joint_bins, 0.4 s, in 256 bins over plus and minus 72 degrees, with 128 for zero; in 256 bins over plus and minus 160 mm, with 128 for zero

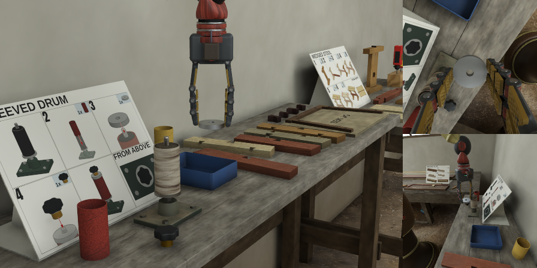R joints -16 24 31 82 1 43 -114, 621 170 208, 0 1 -100, -77 -64 0, 56. Torso joints 311. Camera -155 1088 475, 64 -73 -25, -75 -66 -1

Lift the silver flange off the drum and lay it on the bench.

131 138 135 126 127 113 131 84 128
